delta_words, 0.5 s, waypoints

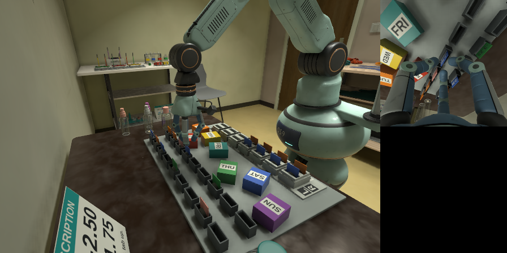R -15 288 561, 0 100 0, -92 0 -39, 23, tips 0 -19 147, 17 9 147, -17 10 147. Base. Camera 376, -1 40 92, 100 3 0

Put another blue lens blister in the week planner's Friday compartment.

R left 5 down 1 near 1 ccw 2 open 1t500500500i500499500m500500500
